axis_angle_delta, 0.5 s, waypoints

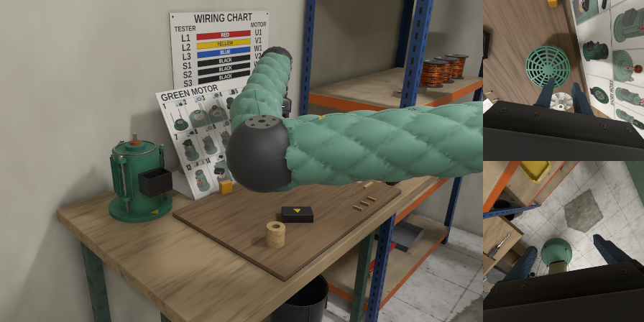R 686 -277 1133, 0 0 -100, 0 -100 0, 110. L 680 571 932, 0 1 -100, 100 -3 0, 34. Base. Camera -301 958 1296, 89 -27 -38, -29 -96 0

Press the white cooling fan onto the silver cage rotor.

right position: 0.0 0.0 0.0; rotation: 0.30 -0.95 0.01 0.1
left position: 1.8 -12.8 -5.4; rotation: -0.05 -0.02 1.00 2.5
base: 0.0 0.0 0.0
